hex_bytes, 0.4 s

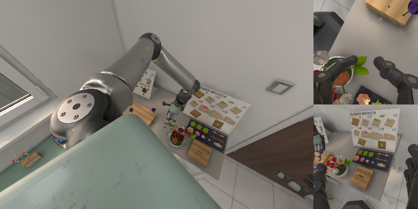R 472 425 21, -4 44 90, 97 25 -7, 126, tips 0 -75 145, 23 74 147, 0 74 147, -23 74 147. L 85 665 408, -34 94 -4, 12 9 99, 25, tips 0 22 145, 23 -101 131, 0 -21 147, -23 -102 129. Base. Head 49 52. Camera 867, 0 79 61, 100 0 0

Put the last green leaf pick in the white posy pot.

8017FD802800800800000800800800800800800800800800800800800AEA9158E36FE881E3BCD3800800800800800800800800800800800800800800800800800
